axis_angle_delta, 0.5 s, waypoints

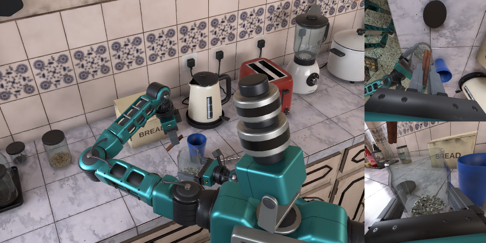R 409 355 58, 17 97 -17, 98 -18 -1, 90. L 389 393 205, 11 -16 -98, 85 53 0, 16. Camera -541 2 1060, 74 28 -61, 33 -94 -4

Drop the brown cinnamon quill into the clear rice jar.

right position: 0.1 0.0 0.0; rotation: -0.99 -0.10 0.07 0.2; gripper: 8.0
left position: 1.7 -4.4 0.1; rotation: -0.86 -0.50 -0.01 6.8; gripper: 1.1
